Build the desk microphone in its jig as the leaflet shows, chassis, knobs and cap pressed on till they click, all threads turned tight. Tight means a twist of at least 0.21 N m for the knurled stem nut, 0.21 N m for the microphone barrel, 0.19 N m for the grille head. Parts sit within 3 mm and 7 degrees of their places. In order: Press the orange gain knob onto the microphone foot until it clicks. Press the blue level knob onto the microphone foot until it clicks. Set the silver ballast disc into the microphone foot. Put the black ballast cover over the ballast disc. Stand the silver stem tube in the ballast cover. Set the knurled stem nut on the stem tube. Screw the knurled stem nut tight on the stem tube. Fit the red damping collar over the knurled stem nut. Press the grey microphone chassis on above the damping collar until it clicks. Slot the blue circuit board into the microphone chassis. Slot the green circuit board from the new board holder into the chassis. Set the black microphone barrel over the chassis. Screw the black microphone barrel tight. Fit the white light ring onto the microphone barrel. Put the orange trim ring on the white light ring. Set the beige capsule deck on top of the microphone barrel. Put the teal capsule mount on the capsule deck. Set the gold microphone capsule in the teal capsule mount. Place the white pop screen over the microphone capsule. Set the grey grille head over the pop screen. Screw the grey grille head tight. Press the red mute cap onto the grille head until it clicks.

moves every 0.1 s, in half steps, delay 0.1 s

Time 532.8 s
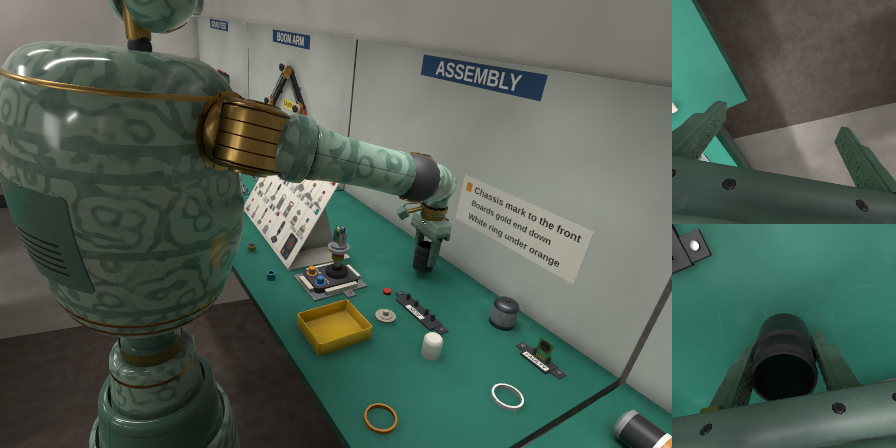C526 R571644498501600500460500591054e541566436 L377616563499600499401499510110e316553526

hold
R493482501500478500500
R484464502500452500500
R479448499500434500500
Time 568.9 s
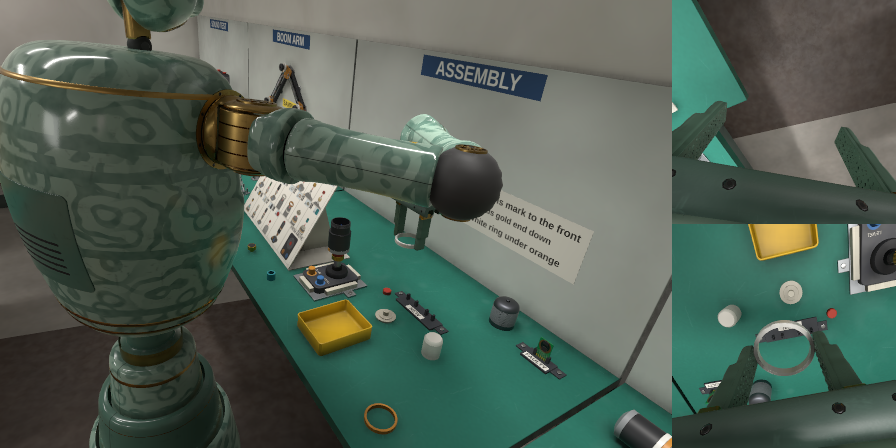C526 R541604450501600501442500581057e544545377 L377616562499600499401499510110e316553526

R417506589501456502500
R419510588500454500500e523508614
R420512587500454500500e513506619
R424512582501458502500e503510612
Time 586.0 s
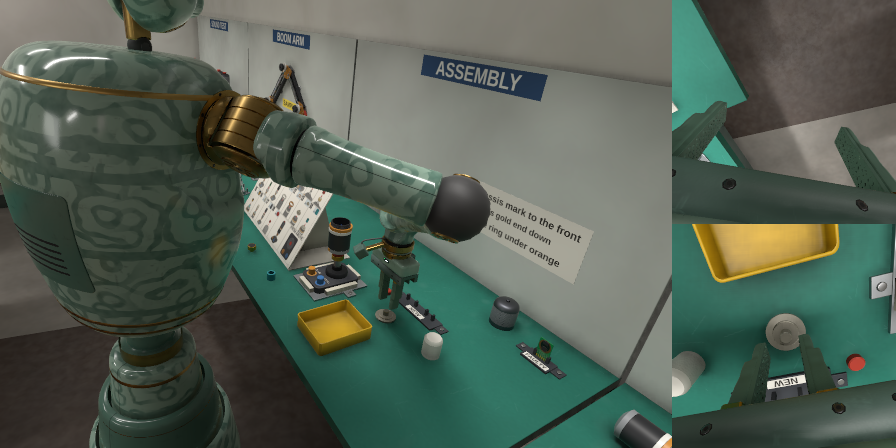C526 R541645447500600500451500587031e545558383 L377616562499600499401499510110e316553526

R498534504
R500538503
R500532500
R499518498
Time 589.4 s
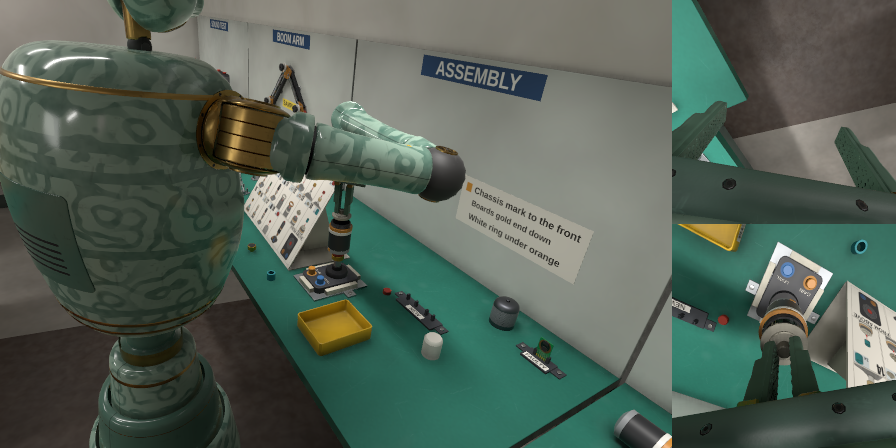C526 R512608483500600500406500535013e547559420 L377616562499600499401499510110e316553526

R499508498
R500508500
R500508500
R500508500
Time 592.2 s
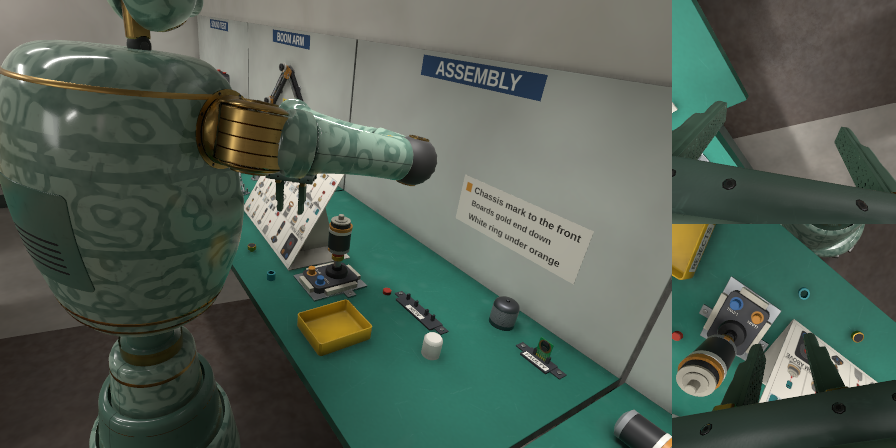C526 R477617481500600500401500516040e538567442 L377616562499600499401499510110e316553526

R468612494500482500500e466592489
R474608495500484500500
R479594496501488502500
R486570498503492500500
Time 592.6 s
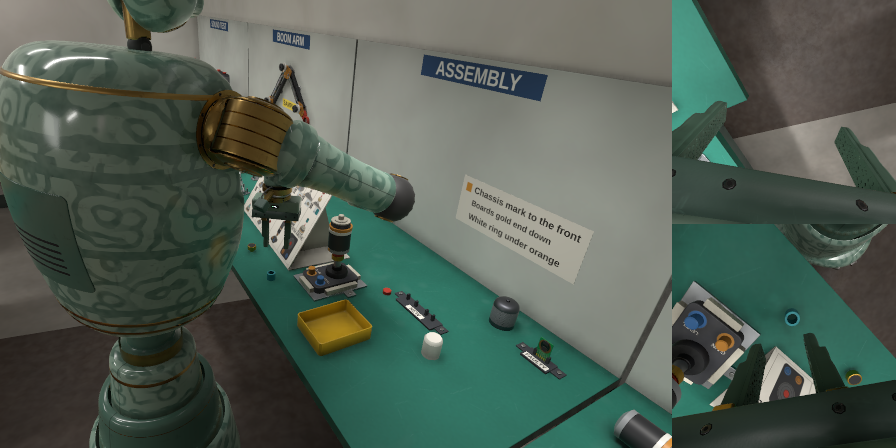C526 R471638481500600499400500505040e530584440 L377616562499600499401499510110e316553526

R492546499502494499500
R496522498
hold
hold
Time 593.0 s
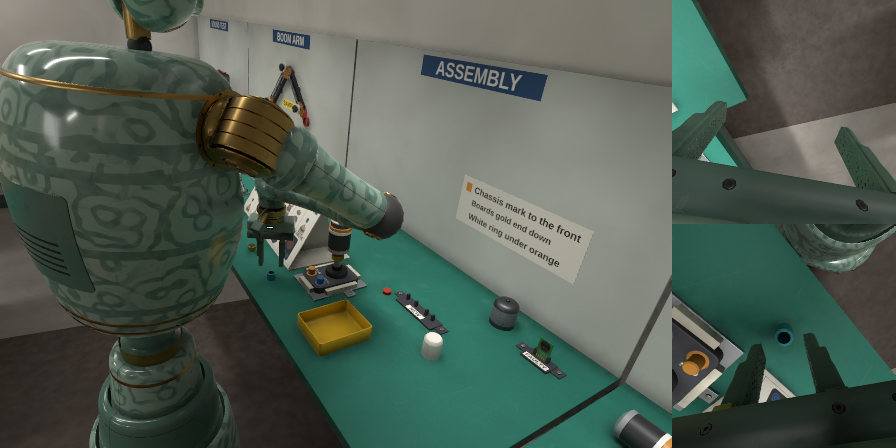C526 R469646481500600500400500501040e528588439 L377616562499600499401499510110e316553526

hold
hold
R500514500
R501528502501500502500
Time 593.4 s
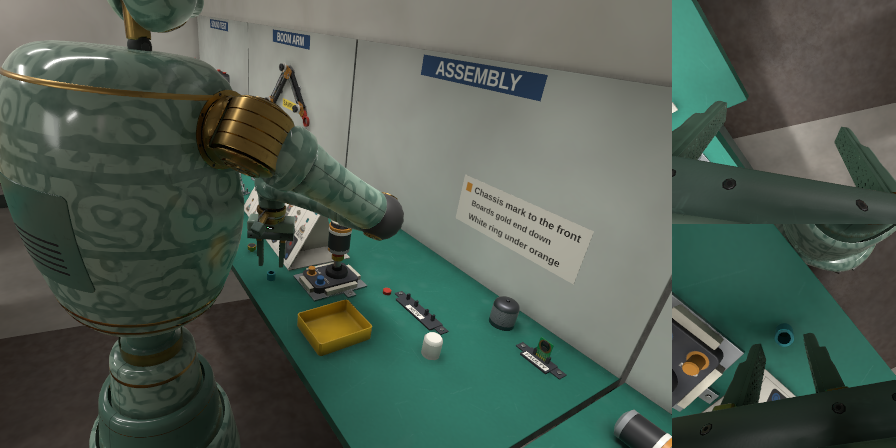C526 R469647481500600500400500501040e528589438 L377616562499600499401499510110e316553526

R501530502
R500528500
R499526498
R500524497
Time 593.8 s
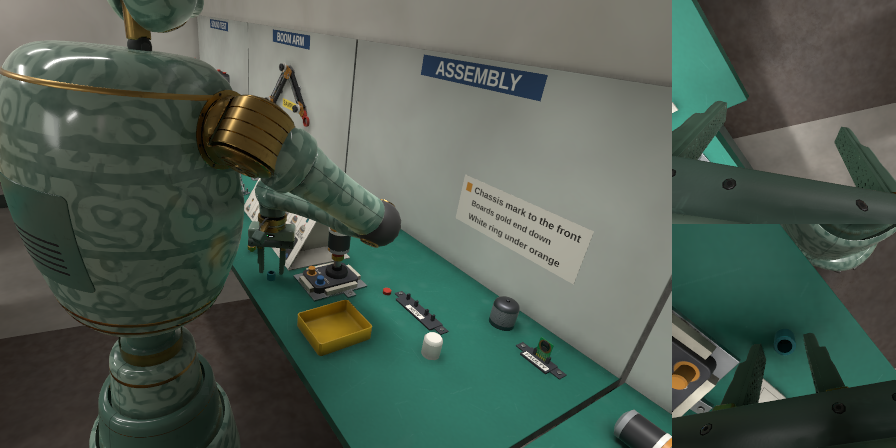C526 R470653481500600501400500501040e526592436 L377616562499600499401499510110e316553526

R502514499
hold
hold
R499498498500500500476
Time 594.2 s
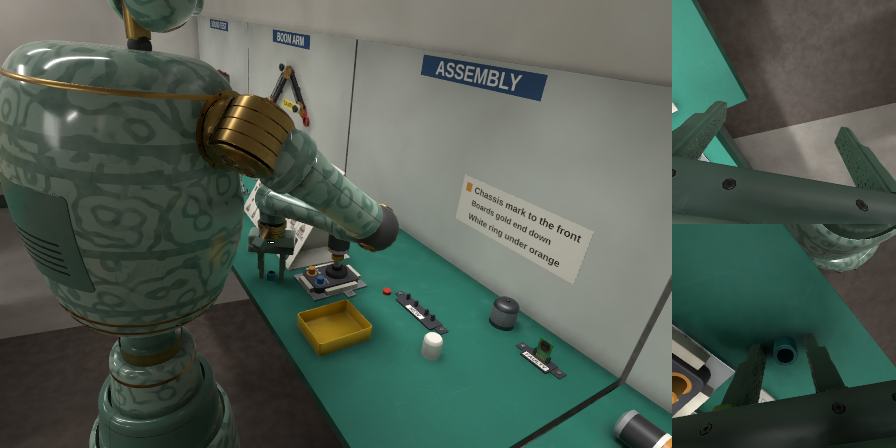C526 R470656481500600501400500501040e526593435 L377616562499600499401499510110e316553526

hold
hold
R500500500
R500496500
R500478500
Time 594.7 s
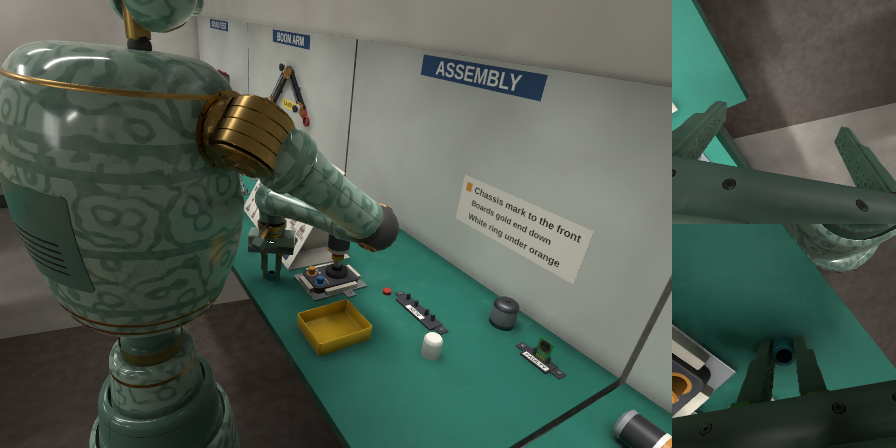C526 R470655481500600501400500501021e526593435 L377616562499600499401499510110e316553526

R503460500
R506446501500502500500
R508436501500506500500
R516420501497508500500
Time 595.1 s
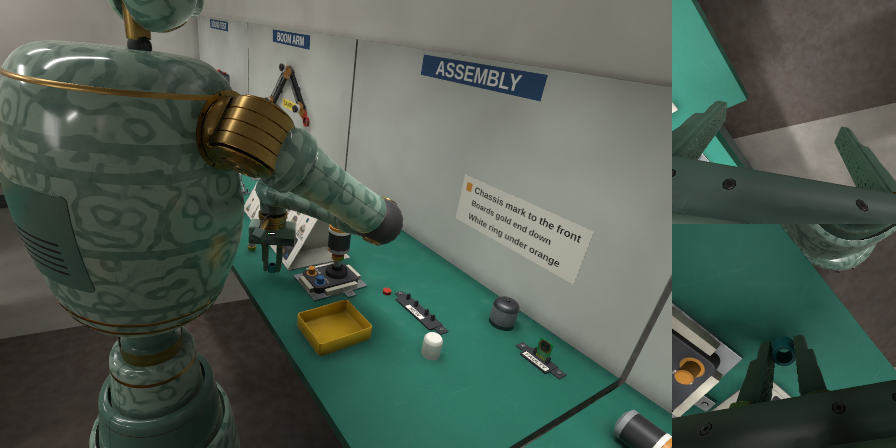C526 R470646481499600501400499503021e530587438 L377616562499600499401499510110e316553526

R520406500497510500500e529442518
R521396501500514500500e531432517
R524394502500514500500e528420516
R527392502497514500500e530410512
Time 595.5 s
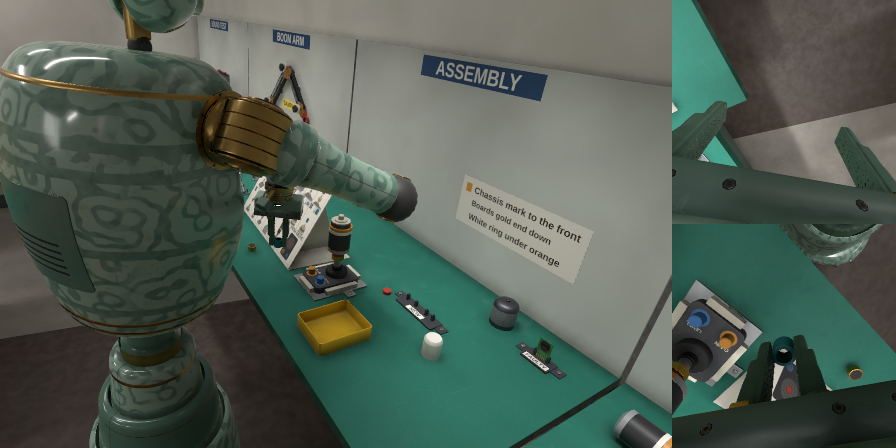C526 R476622481500600501401499513021e536572441 L377616562499600499401499510110e316553526

R530396502497516500500e526412505
R544404504500516500500e527422486
R559418505500514500500
R583452506497512500500
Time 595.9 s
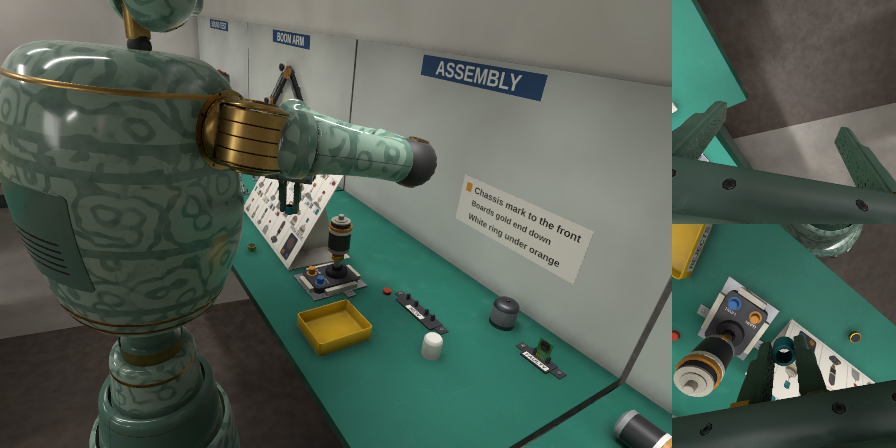C526 R483603482500600501403499522021e543555438 L377616562499600499401499510110e316553526

R600488508497514500500
R599512507500512500500
R589522507502510499500
R565522505502510499500
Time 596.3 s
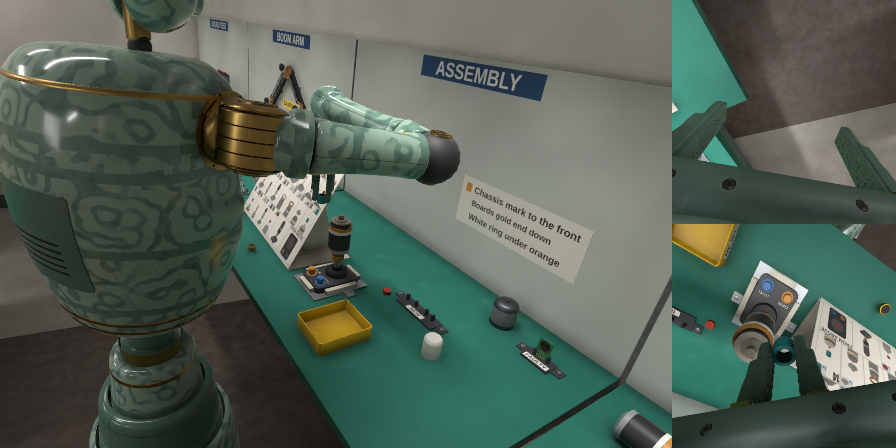C526 R504601483499600500405499531021e547555424 L378616562499600499401499510110e316553526

R544518504
R524510502500502497500
hold
hold
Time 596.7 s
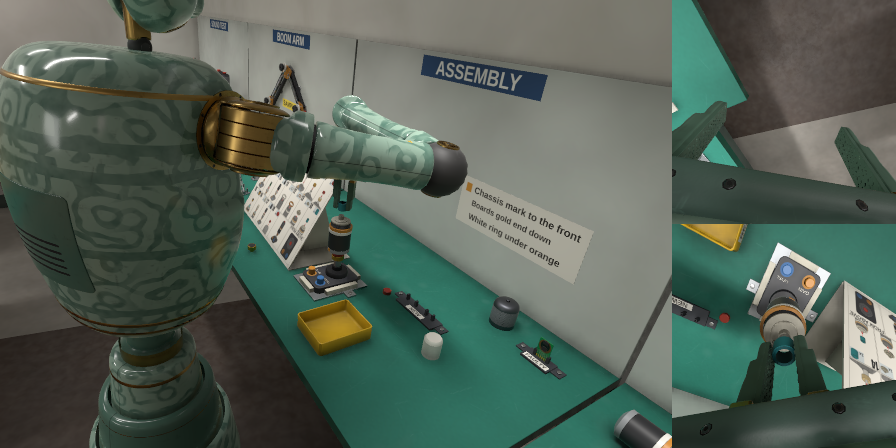C526 R512605483500600501406500535021e548556421 L377616562499600499401499510110e316553526

hold
hold
hold
R496504498e499510498
R493508498
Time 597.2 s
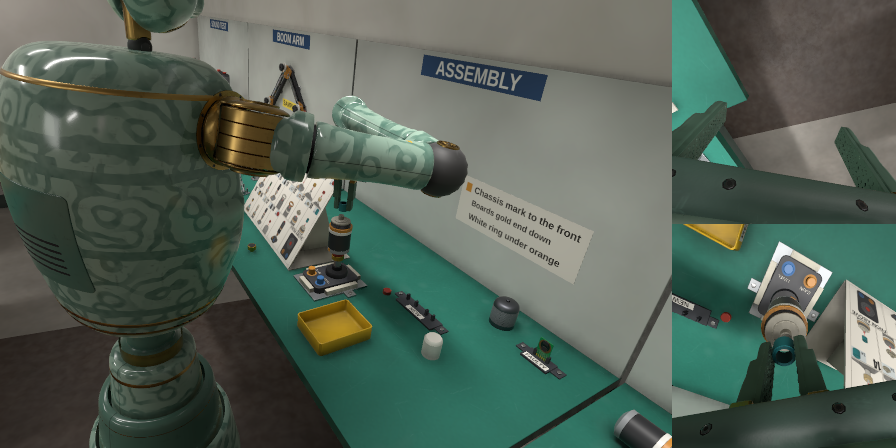C526 R512605484500600501406500535021e548557421 L377616562499600499401499510110e316553526

R496508498
R499508498
R500510500
R500510500
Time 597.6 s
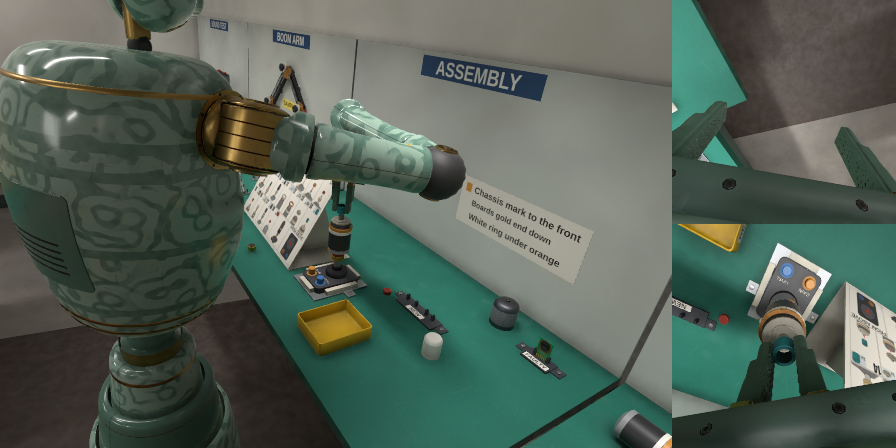C526 R511607483500600501406500535021e547558421 L377616562499600499401499510110e316553526

R499508498
R499508498
R499510498
R500510500
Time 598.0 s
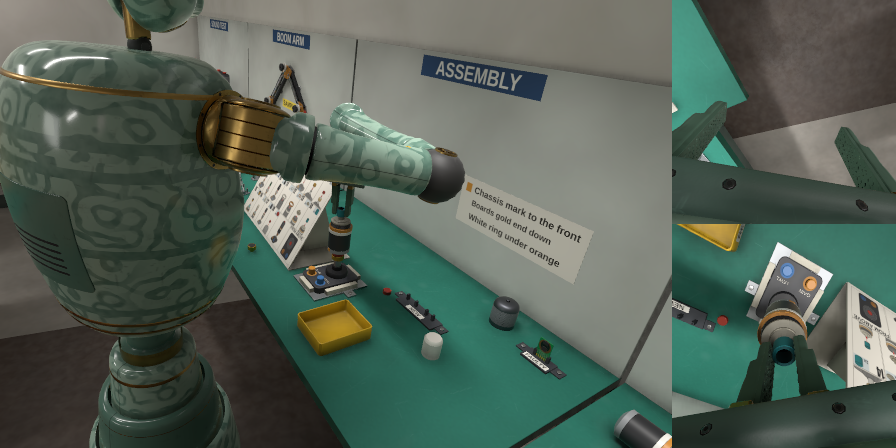C526 R511609483500600500406500535021e547560420 L377616562499600499401499510110e316553526

R500508500
R500508500
hold
hold
